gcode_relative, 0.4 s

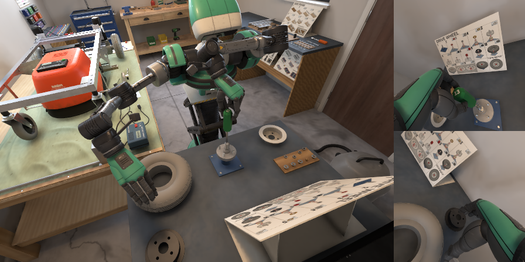R 598 -459 191, 0 0 -100, 89 46 0, 96, tips 15 -10 124, 21 99 126, 4 104 126, -12 104 122, -28 102 103. L 498 -124 277, 7 -7 -100, -86 -52 -3, 13, tips 15 -27 124, 15 -66 125, 7 -45 62, -10 -43 56, -22 -42 51. Base. Camera 950 -368 690, -70 19 -69, 33 94 -7

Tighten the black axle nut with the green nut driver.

T1 G91 G1 X0.0 Y0.0 Z0.0 A0.0 B0.0 C0.0 S96.0
T2 G91 G1 X-0.6 Y0.2 Z-0.6 A0.2 B0.0 C-8.1 S0.0
